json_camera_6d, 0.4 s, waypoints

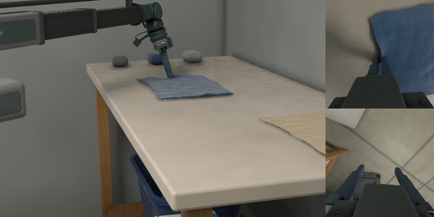R -200 249 570, 1 97 24, -70 18 -69, 80. L 26 -124 1999, 29 92 25, 23 19 -96, 10. Camera 1264, -2 -97 -24
{"right": {"position": [-0.200, 0.249, 0.570], "rotation": [0.710, 0.162, -0.686, -0.704, 0.184, -0.686], "gripper": 0.080}, "left": {"position": [0.026, -0.124, 1.999], "rotation": [0.930, -0.335, 0.154, 0.227, 0.189, -0.956], "gripper": 0.010}}

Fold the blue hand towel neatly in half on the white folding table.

{"right": {"position": [-0.200, 0.251, 0.570], "rotation": [0.710, 0.162, -0.686, -0.704, 0.184, -0.686], "gripper": 0.080}, "left": {"position": [0.027, -0.122, 1.997], "rotation": [0.935, -0.331, 0.129, 0.224, 0.267, -0.937], "gripper": 0.007}}
